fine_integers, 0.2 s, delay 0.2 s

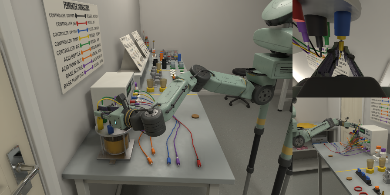R 935 308 200, 86 -50 -12, 50 86 -3, 13. Base. Camera 692 969 528, 9 -92 -37, -100 -8 -4
93471,30832,19977,4205,16510,-4210,1276,0,0,0

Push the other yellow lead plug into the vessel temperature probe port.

93550,30860,18487,4229,16632,-4195,0,-13,-5,-2
